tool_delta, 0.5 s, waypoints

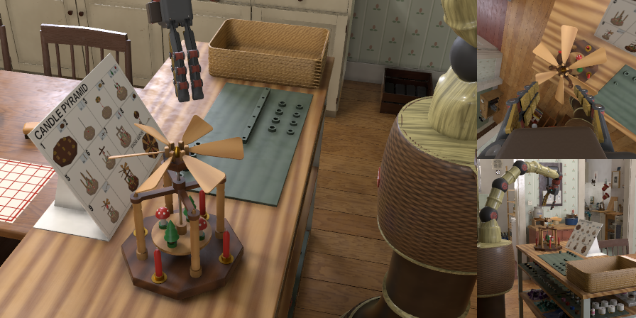R -92 509 963, 14 92 -37, -29 39 87, 80. Base. Camera 907, 1 57 82, 100 -2 0

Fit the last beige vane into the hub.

done
